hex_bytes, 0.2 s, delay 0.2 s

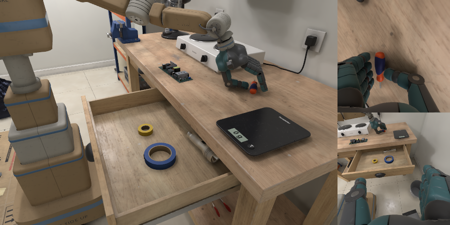R -420 231 369, 77 57 30, 31 9 -95, 156, tips 0 -96 181, 43 93 184, 14 93 184, -14 93 184, -43 93 184. L 295 400 815, 44 89 -10, -87 45 20, 38, tips 0 -12 165, 43 -76 184, 14 -76 184, -14 -76 184, -43 -76 184. Camera 564, -1 54 84, 100 1 0

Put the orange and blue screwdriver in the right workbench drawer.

800800800800800800000800800800800800800800800800800800800800800800800800800800800800DC5800800800800858809800858809800858809800858809
